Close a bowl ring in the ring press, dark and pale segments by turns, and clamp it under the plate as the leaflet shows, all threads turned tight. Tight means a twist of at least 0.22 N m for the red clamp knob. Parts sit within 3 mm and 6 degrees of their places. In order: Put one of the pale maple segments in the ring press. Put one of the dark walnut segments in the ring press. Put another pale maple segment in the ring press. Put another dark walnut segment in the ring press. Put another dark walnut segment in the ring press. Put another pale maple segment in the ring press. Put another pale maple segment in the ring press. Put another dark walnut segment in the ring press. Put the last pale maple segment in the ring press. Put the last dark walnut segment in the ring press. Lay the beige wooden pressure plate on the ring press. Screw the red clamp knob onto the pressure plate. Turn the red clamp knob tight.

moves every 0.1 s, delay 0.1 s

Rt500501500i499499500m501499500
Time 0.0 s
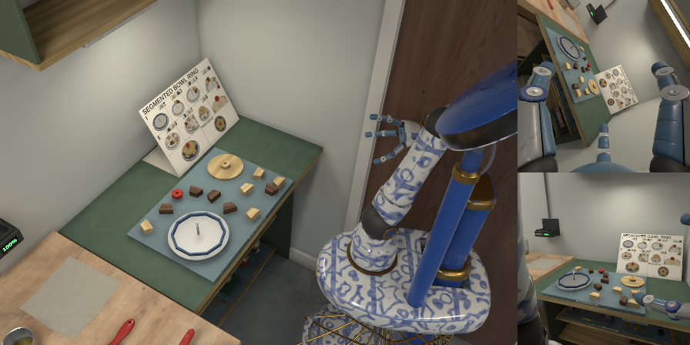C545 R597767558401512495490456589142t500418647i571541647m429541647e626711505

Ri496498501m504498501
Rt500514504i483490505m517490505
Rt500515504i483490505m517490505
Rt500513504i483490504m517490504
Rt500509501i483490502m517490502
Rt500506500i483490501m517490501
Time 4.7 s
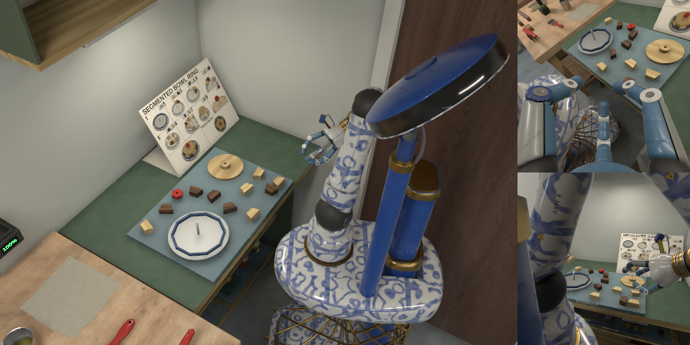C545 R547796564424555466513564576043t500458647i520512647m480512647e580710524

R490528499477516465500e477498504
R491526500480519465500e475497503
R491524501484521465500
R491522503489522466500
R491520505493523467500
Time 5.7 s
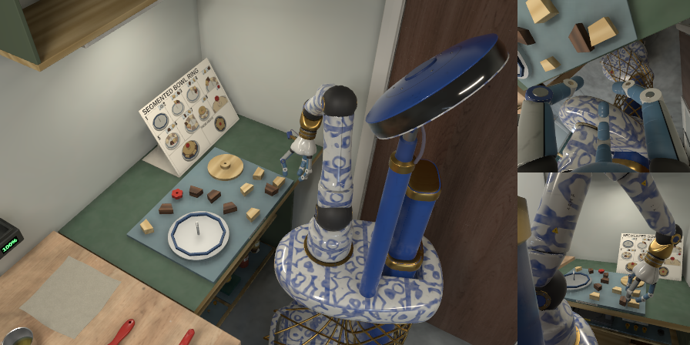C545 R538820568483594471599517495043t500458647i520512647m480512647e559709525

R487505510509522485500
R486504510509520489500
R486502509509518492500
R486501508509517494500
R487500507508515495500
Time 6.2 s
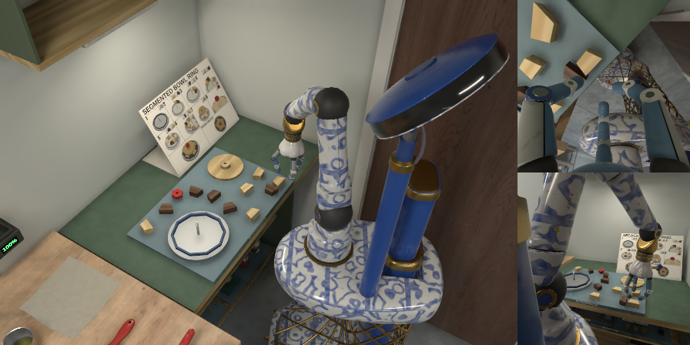C545 R531822574497599489592499461043t500458647i520512647m480512647e553708522

R489500506506512497500
R491500504505509498500
R493500503504507499500
R495500502503504500500e495499496
R498499501502502500500
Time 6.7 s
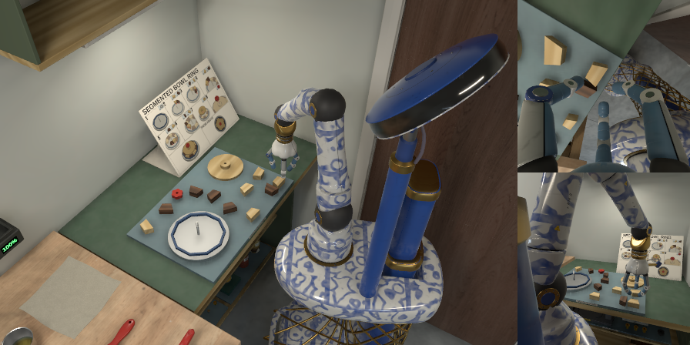C545 R526822577500600499583499444043t500458647i520512647m480512647e551707520

R499499500
hold
hold
R499509500
R498518500
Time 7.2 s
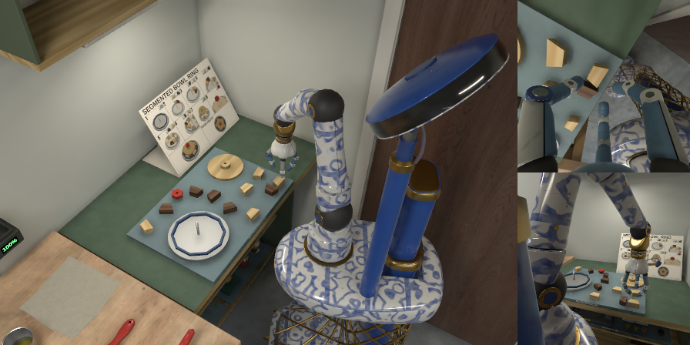C545 R526822577500600500583500444043t500458647i520512647m480512647e550707519

R498524500500501500500
R498525500
R499523500
R500519500
R500512500
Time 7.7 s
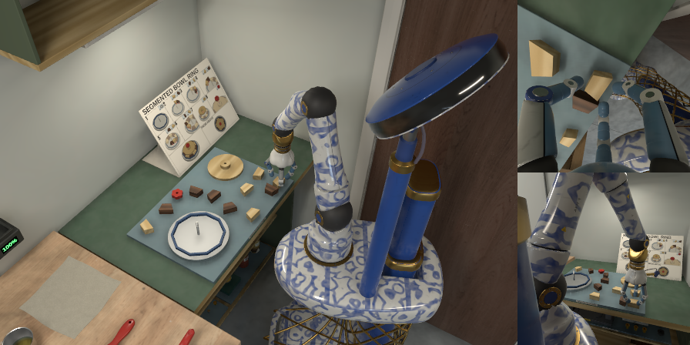C545 R525834577500600500582500443043t500458647i520512647m480512647e546710527

R500507500
hold
hold
hold
hold
Rt500506500i498499501m502499501
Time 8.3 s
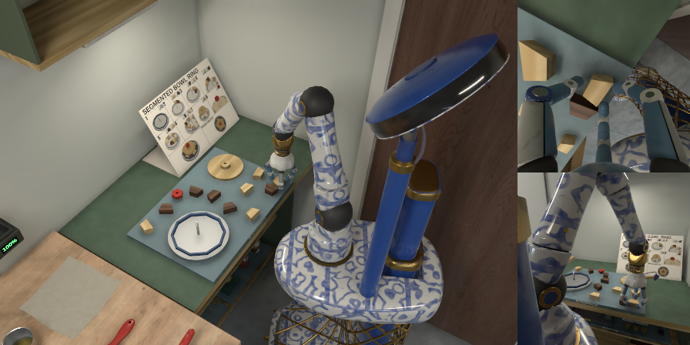C545 R525837577500600500582500443043t500458647i520512647m480512647e545712529

Ri497498500m503498500
Rt500506500
Ri496498499m504498499
Rt500502500i496498499m504498499
Ri496498499m504498499
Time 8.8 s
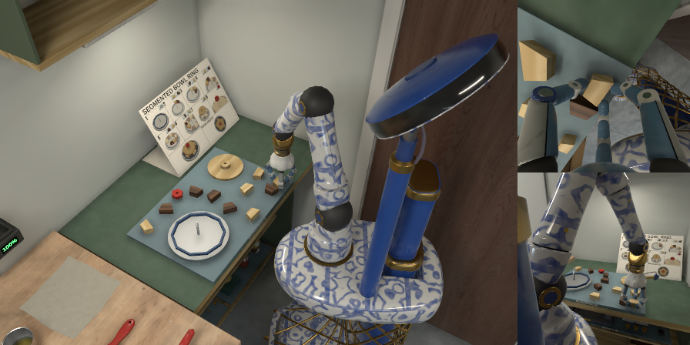C545 R525837577500600500582500443033t500465647i517510647m483510647e545712529

Rt500503499i496497498m504497498
Rt500504499i496497498m504497498
Rt500505498i496496498m504496498
Ri498497499m503497499
Rt500505498m501497499
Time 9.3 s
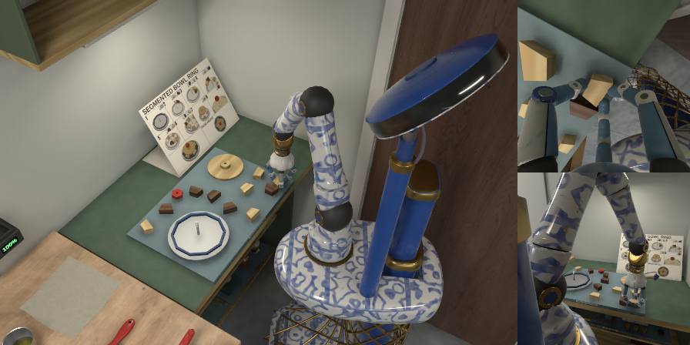C545 R525837577500600500582500443027t500465647i512508645m488508645e545712529

Rt500506499i500498500m499498500
R500499500i501498500
R500493500
R499485499500499500500
R494471496500493500500
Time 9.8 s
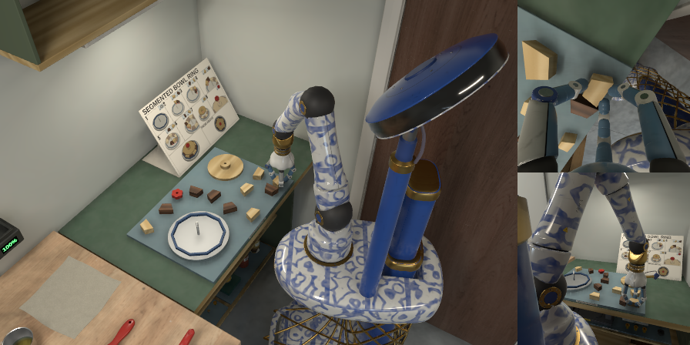C545 R525835577500600500582500443027t500466647i513508646m487508645e545711528

R486460492500485500500
R474460484499471500500
R462468476499458499500
R452481471499448499500
R448492467499443500500
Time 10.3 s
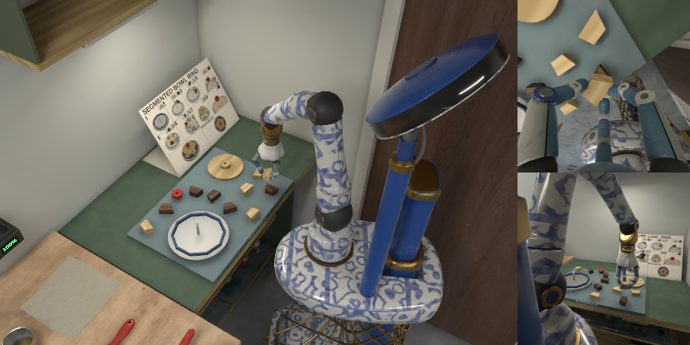C545 R513818569500600501599500488027t500466647i513508646m487508645e549706516

R446498466499440500500
R445499466499440500500
R445500466498440500500e484506510
R445501466498440501500e482508513
R446501466498440501500e479509513
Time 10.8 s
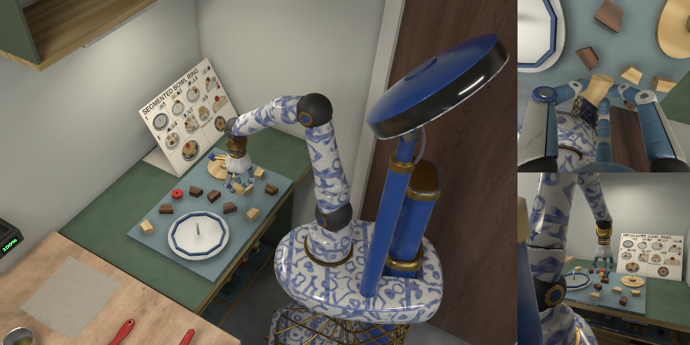C545 R485817552502600500559499581027t500466647i513508646m487508645e542708516

R446500465499440501500e475511513
R446500466499440501500
R446501466498440501500
R446503466498441501500
R446507466499442501500
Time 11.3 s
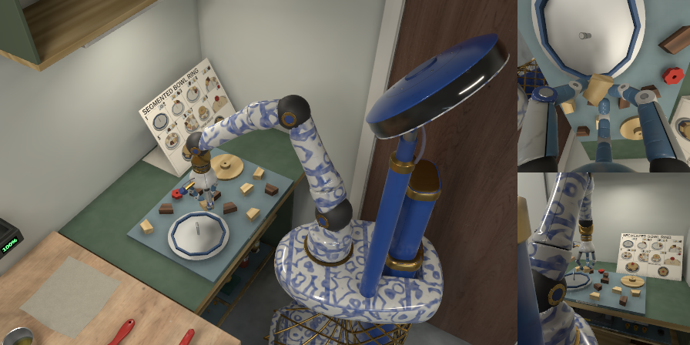C545 R457817534502600499456501590027t500466647i513508646m487508645e528714523

R450515468499445501500e460531515
R456523472499451501500
R467522480499464501500
R480516487499477501500
R491508494500489501500
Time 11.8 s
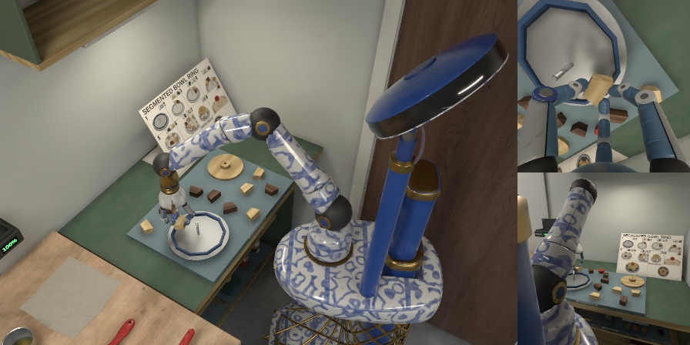C545 R435825520503600499404503528027t500466647i513508646m487508645e509729528

R497503499
R500500500500500501500
hold
R501501501
R501506503500501501500
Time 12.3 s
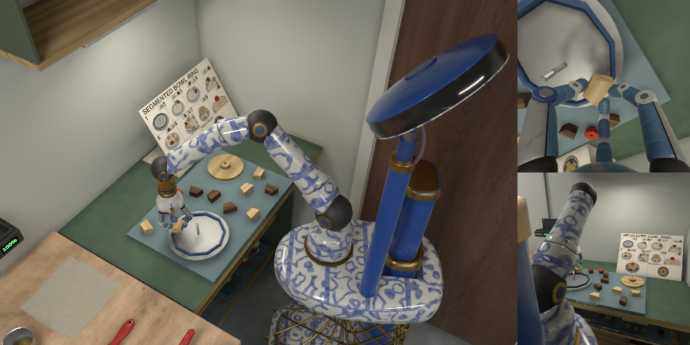C545 R434827519502600499402502522027t500466647i513508646m487508645e506732529

R502510505
R502512504499501501500
R500512502
R499508501
R498504500
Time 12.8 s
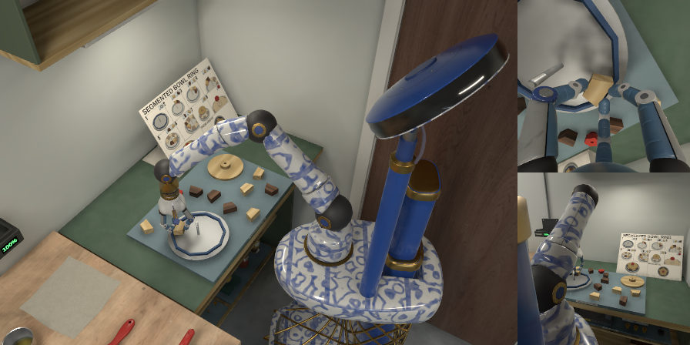C545 R434832521500600498403501523027t500466647i513508646m487508645e506733530

R499501500
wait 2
Rt500495500i502501500m498501500
hold
Rt500495500
Rt500495500i502501500m498501500
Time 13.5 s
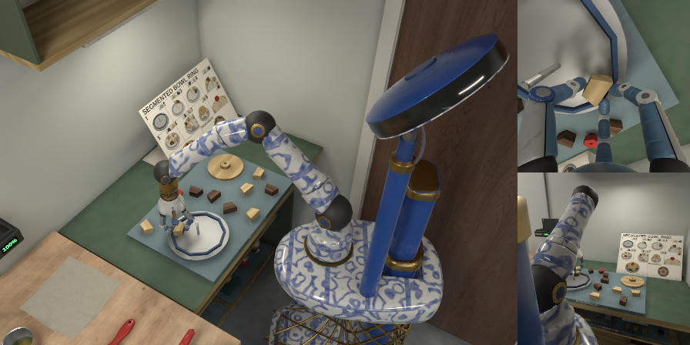C545 R433833521500600498403501523032t500462647i514509646m486509645e505734530

Ri503501500m497501500
Rt500498500i504502501m496502501
Ri504502501m496502501
Rt500501500
hold
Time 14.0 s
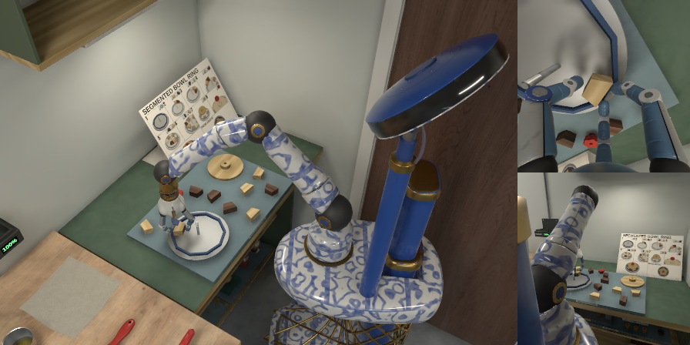C545 R433833521500600498403501523041t500458647i519511646m482511646e505734530

hold
R499493501500499500500
R499487502500495500500
R497485506500486500500
R494487510500475500500
R490492515500462500500
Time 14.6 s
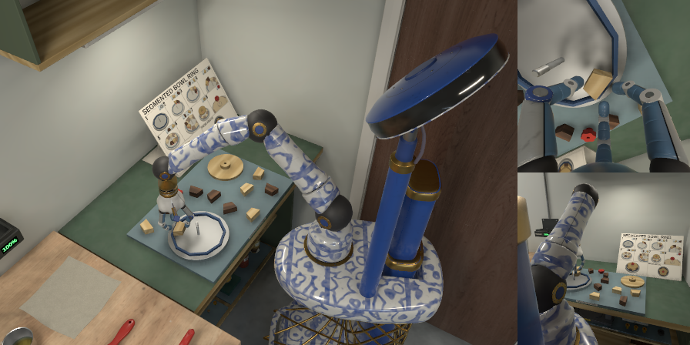C545 R433829522500600498401501514041t500459647i519511646m481511646e506733531

R488497519500453500500e496518519
R488500521500448501500e495521520
R488501522500446501500e495521518
R488500521501446501500e494521514
R487500521501447501500
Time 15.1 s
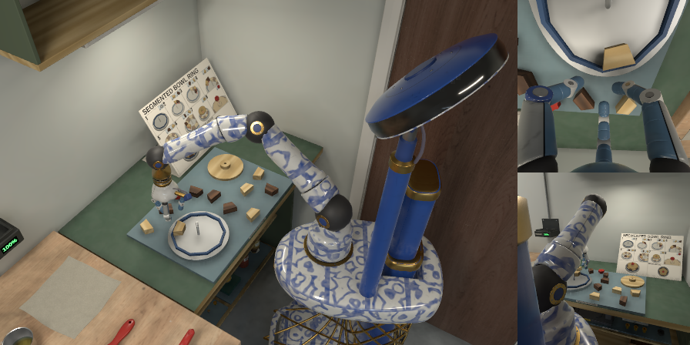C545 R427827531501600498423500437041t500459647i519511646m481511646e504741539

R488501520501450501500
R490502518500455501500
R493504513500467501500
R495506508501479501500
R498504503501490501500
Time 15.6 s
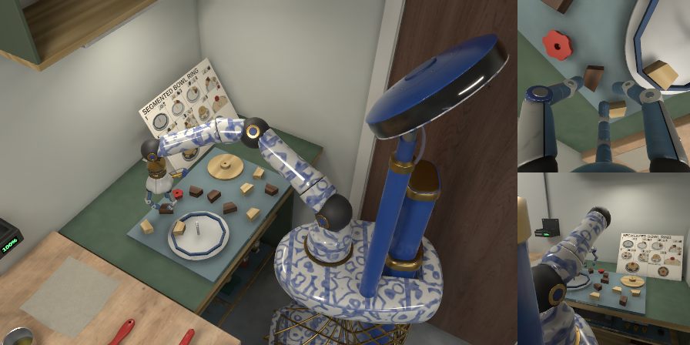C545 R422828541500600499494499400041t500459647i519511646m481511646e501751544

R499502501
R500500500500500500500
hold
hold
R500506502
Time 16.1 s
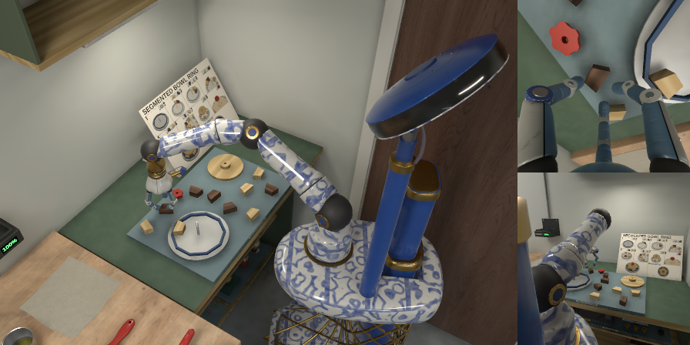C545 R421829542500600500503500400041t500459647i519511646m481511646e501752544

R500513504
R500518503
R501517502
R501513500
R500508500
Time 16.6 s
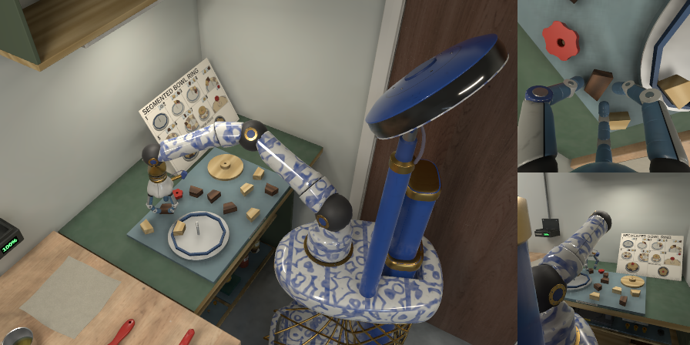C545 R421835543500600500503500400041t500459647i519511646m481511646e500755545

hold
hold
hold
Rt500506500i498498501m502498501
Ri497498500m503498500
Rt500506500i496498499
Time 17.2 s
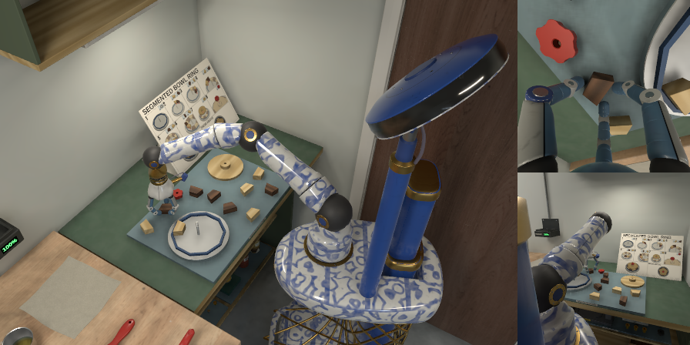C545 R421837543500600500503500400040t500460647i519511647m481511647e500755545

Ri495497499m504497499
Ri496498499m504497499
Rt500502500i496497499m504497499
Rt500504499i495497498m505497498
Rt500505499i496497498
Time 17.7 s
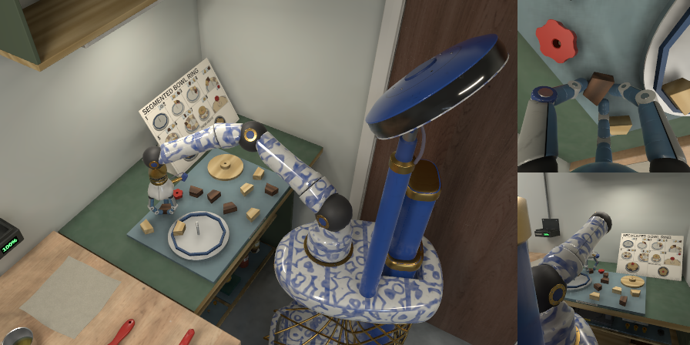C545 R421837543500600500503500400030t500465647i514509646m486508646e500755545

Rt500506498i498497498
Ri500498499m501498499
Rt500506498i501498500m500497499
Ri501498500m499497499
R501499500500502500500
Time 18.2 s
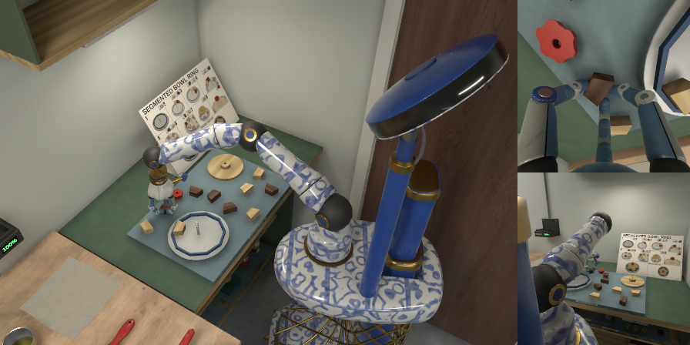C545 R421837543500600500503500400027t500466646i512508645m488508645e500755545

R502493499500507500500e503497502
R504485498500514500500
R507475496500526500500
R511470494500538500500
R514476492500548500500
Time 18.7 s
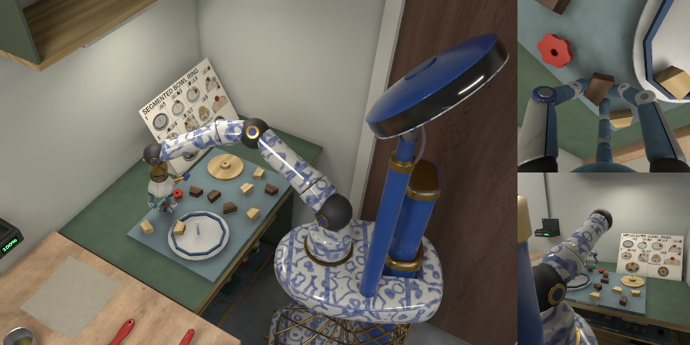C545 R423832542500600500482500402027t500466646i513508645m488508645e502751545

R515486492500553499500
R515494492499555499500e510480492
R515498491499555499500e509483492
R516499492500555499500e509482489
R516499491500555499500e508481486
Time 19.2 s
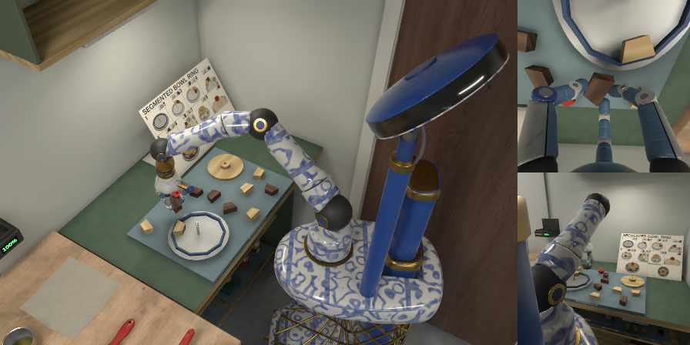C545 R430825538500600500410500456027t500466646i513508645m488508645e508738540

R516499491500555500500e508481485
R515500492500554500500e507482485
R514500492500551499500e506485485
R513499493500545499500e505487486
R510499495500533500500
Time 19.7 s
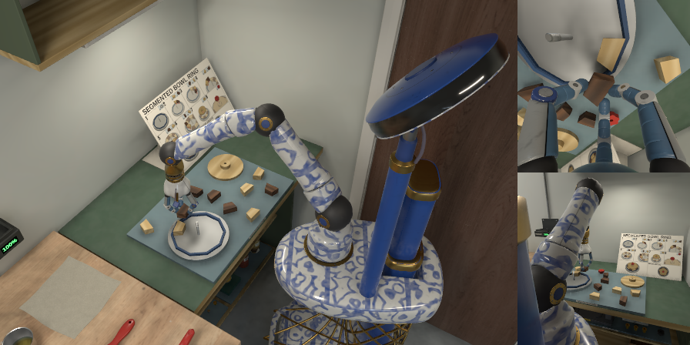C545 R438825533501600500413501549027t500466646i513508645m488508645e512729532

R506499497500521500500
R502500498500510499500
R501500500
R500500500500500500500
hold
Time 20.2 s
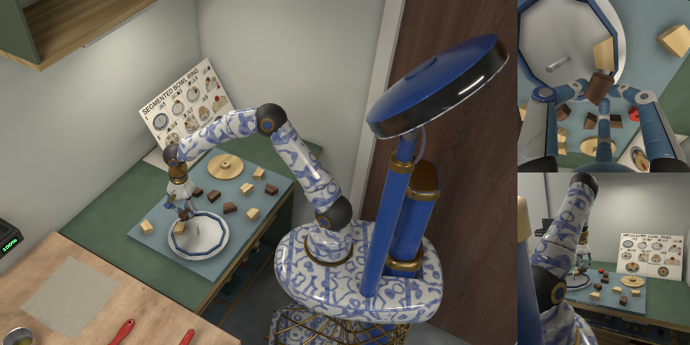C545 R441825532501600500435501576027t500466646i513508645m488508645e513726529

hold
R500504499499500501500
R500509499498500502500
R500513499
R500514499499500501500
